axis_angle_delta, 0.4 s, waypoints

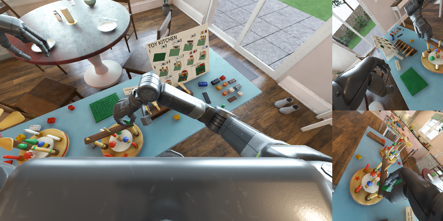R 254 170 222, -5 7 -100, -15 99 8, 10, tips 16 33 124, 24 58 125, 6 59 125, -10 43 56, -22 42 51. L 432 470 422, 0 0 -100, -42 91 0, 44, tips 15 -17 124, 24 -76 125, 6 -76 126, -10 -40 66, -21 -39 60. Base. Head 0 62. Camera 57 4 705, 47 0 -88, 0 -100 0

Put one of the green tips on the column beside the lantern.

right position: -0.1 -0.1 -0.9; rotation: -0.92 0.31 -0.23 0.1; gripper: 0.0; thumb: 0.2 1.7 -0.5; index: -0.2 -1.1 -0.4; middle: 0.0 -0.7 -0.3; ring: 0.0 0.0 0.0; little: 0.0 0.0 0.1
left position: 0.0 0.0 0.0; gripper: 4.4; thumb: 0.0 0.1 0.0; index: 0.0 0.0 0.0; middle: 0.0 0.0 0.0; ring: 0.0 0.1 0.0; little: 0.1 -0.1 -0.1
base: 0.0 0.0 0.0
